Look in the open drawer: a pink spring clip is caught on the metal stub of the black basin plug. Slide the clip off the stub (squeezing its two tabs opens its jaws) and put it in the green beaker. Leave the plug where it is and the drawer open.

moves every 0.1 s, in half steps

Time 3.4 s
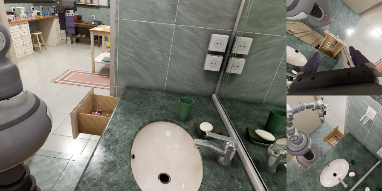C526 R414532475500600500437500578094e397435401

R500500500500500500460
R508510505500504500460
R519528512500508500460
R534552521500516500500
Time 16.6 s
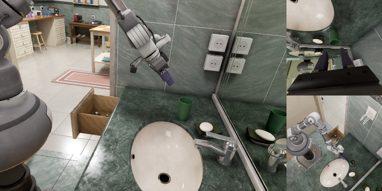C526 R532566434560577522466500594040e435465434

hold
hold
hold
hold
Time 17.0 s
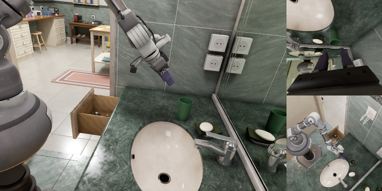C526 R532566434560577522466500594040e435464434

hold
hold
hold
hold
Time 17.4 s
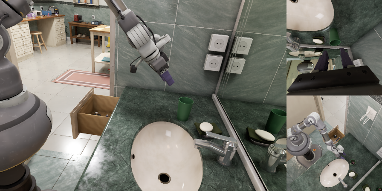C526 R532566434560577522466500594040e435464434

done
